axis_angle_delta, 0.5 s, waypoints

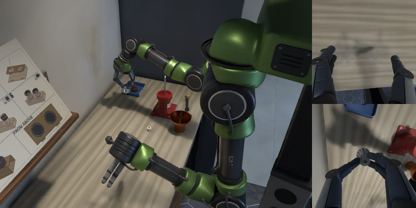R 726 -204 152, -5 -4 -100, -86 -50 6, 13, tips 0 -16 144, 12 14 146, -12 15 146. L 419 243 150, 38 3 -93, 9 -100 1, 126, tips 0 75 145, 12 -74 147, -12 -74 147. Base. Camera -71 783 976, 42 -68 -60, -85 -53 1

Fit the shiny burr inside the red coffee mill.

right position: -7.9 -4.4 9.5; rotation: -0.08 0.13 -0.99 8.2; gripper: 0.0; thumb: 0.0 1.5 -0.6; index: 0.0 -1.2 -0.5; middle: 0.0 -1.3 -0.5
left position: 0.0 0.0 0.0
base: 0.0 0.0 0.0
